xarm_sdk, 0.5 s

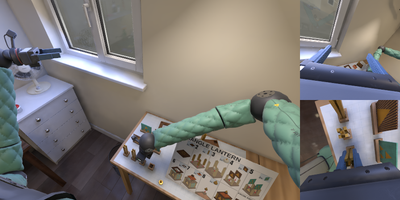R 485 193 66, 3 20 -98, 99 -16 0, 18. L 585 608 608, 70 -71 -7, -69 -70 19, 110. Base. Camera 142 34 868, 70 23 -67, 31 -95 0
right.set_servo_cartesian([485.3, 192.9, 65.7, 180.0, -11.8, 80.7])
right.set_gripper_position(136)
left.set_servo_cartesian([585.5, 608.0, 607.8, 110.0, -78.1, 25.2])
left.set_gripper_position(850)
base.move(0.0, 0.0, 0.0)

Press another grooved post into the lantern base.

right.set_servo_cartesian([495.4, 184.8, 164.6, 180.0, -11.8, 79.0])
right.set_gripper_position(0)
left.set_servo_cartesian([585.5, 608.0, 607.8, 110.1, -78.2, 25.2])
